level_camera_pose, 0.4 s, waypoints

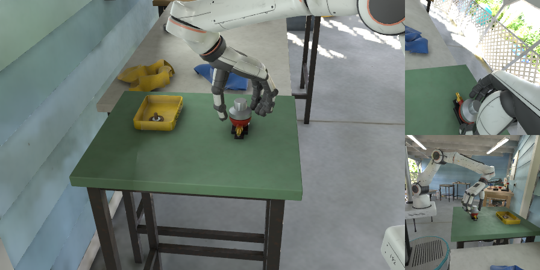R 75 539 957, 1 100 -1, 91 0 41, 72, tips 22 20 177, 30 113 179, 5 113 178, -18 113 172, -39 116 156. Camera 1458, -2 54 84, 100 4 0
R519635489501600499591500541072t500500500i500500500m500500500r500500500l500500500

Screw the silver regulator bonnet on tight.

R519634489500600499540501591073m500501500r500501500l500501500
